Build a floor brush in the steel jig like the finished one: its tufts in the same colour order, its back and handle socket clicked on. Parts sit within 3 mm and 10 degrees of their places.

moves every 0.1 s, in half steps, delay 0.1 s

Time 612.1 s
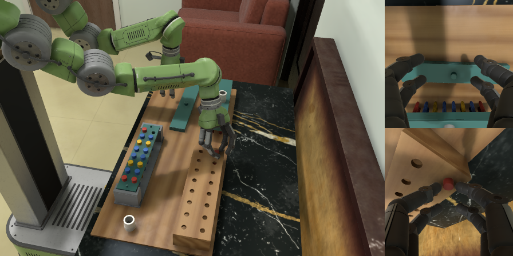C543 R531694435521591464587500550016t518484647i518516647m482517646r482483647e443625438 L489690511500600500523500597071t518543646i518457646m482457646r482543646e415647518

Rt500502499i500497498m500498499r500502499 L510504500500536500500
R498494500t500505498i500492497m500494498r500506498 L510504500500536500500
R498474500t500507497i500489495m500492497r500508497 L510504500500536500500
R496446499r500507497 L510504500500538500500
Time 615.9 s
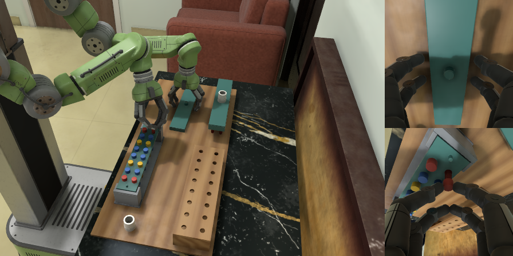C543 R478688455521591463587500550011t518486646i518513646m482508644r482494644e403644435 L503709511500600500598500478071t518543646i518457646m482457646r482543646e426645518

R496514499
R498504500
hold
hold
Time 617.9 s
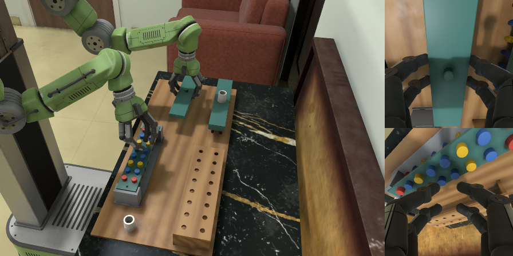C543 R471684430531591472567500574023t518480646i518519647m482519646r482481646e382647421 L503691511501600500598499478052t518534646i518466646m482466646r482534646e427643518

R468502399498466500500 L466478427
R468502399498466500500 L458492412
R468504401498466500500 L457500406500498500500
R468504401498466500500 L457500406
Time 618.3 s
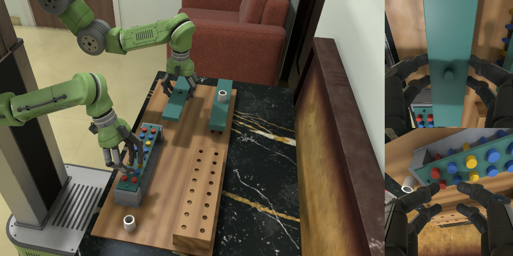C543 R465685409537591481545500589023t518480646i518519647m482519647r482481646e366645423 L496686496500600500598500479052t518534646i518466646m482466646r482534646e424642514

R471504408498468500500 L457500408
R475504419498472500500 L459498408
R482500440498480500500 L457498406498498502500
R486500463498488500500 L457500408
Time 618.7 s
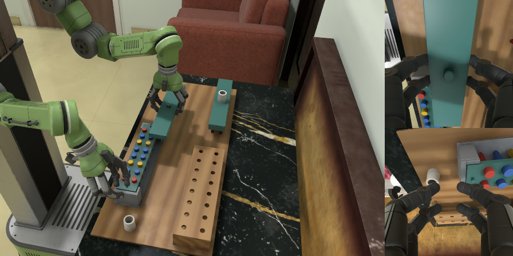C543 R459686389542591491523499597023t518480646i518519647m482519647r482481647e368645433 L487686476501600501598500480052t518534646i518466646m482466646r482534646e421643510

R493500483 L457500408
L457498408498498500500
R498498502 L457496408
L458496410
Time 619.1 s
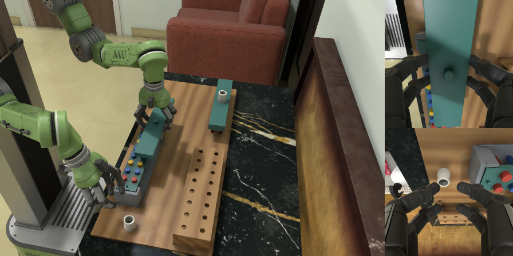C543 R457686384542590493517500598023t518480646i518519647m482519647r482481647e370645434 L478686455500600501598500481052t518534646i518466646m482466646r482534646e421643503

L461500418498498500500
L467502430
L478512452
L488520476
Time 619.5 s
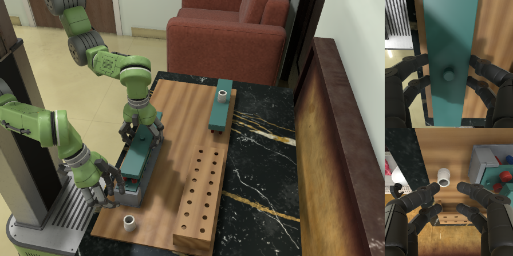C543 R457686384542590493518500598023t518480646i518519647m482519647r482481647e370645434 L470686436500600501598500483052t518534646i518466646m482466646r482534646e422641495

L493514491
hold
hold
hold
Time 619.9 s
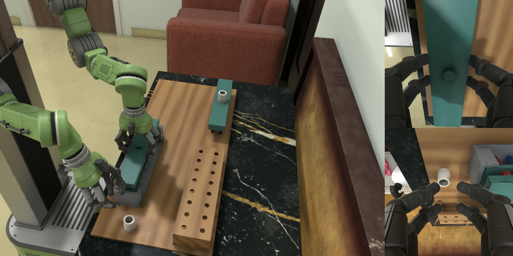C543 R457686384542590493518500598023t518480646i518519647m482519647r482481647e370645434 L468689432500600500598500483052t518534646i518466646m482466646r482534646e422641493

hold
hold
R499500504 L499500504
L501500506
L499498504
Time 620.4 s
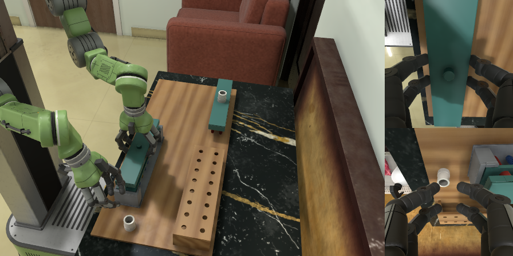C543 R457686384542590493518500598023t518480646i518519647m482519647r482481647e370645434 L468690433500600500598500483052t518534646i518466646m482466646r482534646e422641493

hold
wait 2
L500500502
L500504502
L498506502
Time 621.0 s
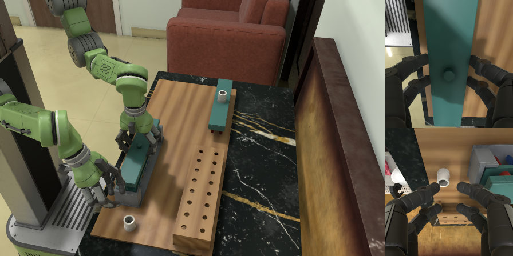C543 R457686384542590493518500598023t518480646i518519647m482519647r482481647e370645434 L468690433500600500598500483052t518534646i518466646m482466646r482534646e422641493

L498508502
L498508502
L500508502
L498508502
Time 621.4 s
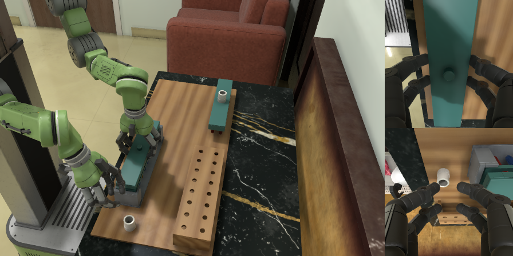C543 R457686384542590493518500598023t518480646i518519647m482519647r482481647e370645434 L468692433500600500598500482052t518534646i518466646m482466646r482534646e422642494

L498510502
L500510502
L500508502
L498512502
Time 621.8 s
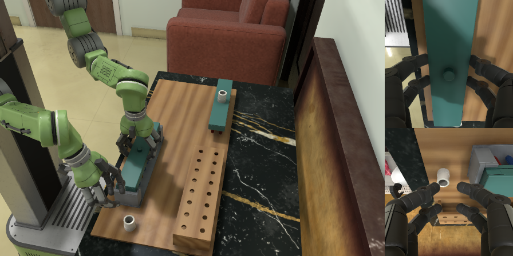C543 R457686384542590493518500598023t518480646i518519647m482519647r482481647e370645434 L468694433500600500598500483052t518534646i518466646m482466646r482534646e422642494

L498518502
L499522504
L499524504
L497526504
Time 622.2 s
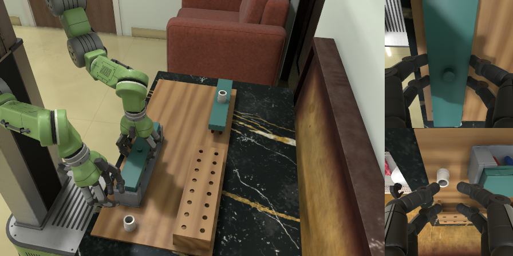C543 R457686384542590492518500598023t518480646i518519647m482519647r482481647e370645434 L468694433501600499598499483051t518533646i518466646m482466646r482533646e422642494

hold
hold
L499530504
L497534504
L497532504
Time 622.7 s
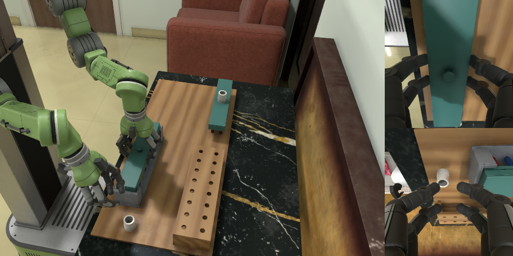C543 R457686385542590492518500598023t518480646i518519647m482519647r482481647e370645434 L468694433501600499598499483051t519533646i518466645m482466646r482533646e422642494

hold
hold
L497514504
L497498504
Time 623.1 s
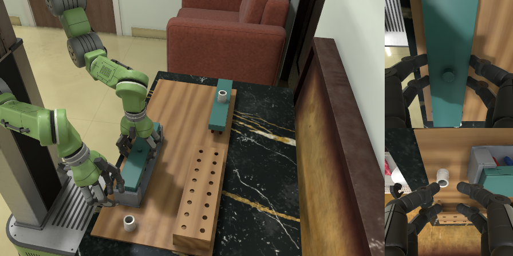C543 R457686385542590492518500598023t518480646i518519647m482519647r482481647e370645434 L468694433501600499598499483051t519533646i518466645m482466646r482533646e422642493

L498494502
L498490502
L498490502500500500500
hold
